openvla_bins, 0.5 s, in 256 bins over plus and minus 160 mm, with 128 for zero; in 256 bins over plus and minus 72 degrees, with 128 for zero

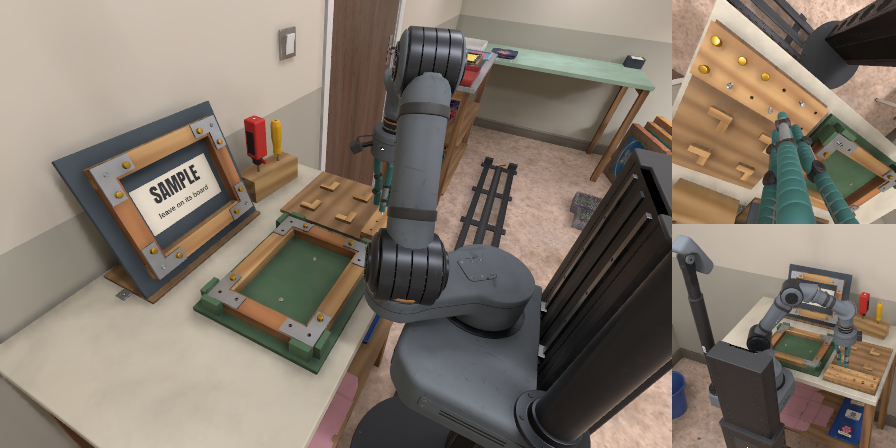R 120 -54 908, -7 79 61, 79 42 -45, 21. Base. Camera 582, 7 -78 -62

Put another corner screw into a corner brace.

133 128 150 128 128 128 42 128 128 128
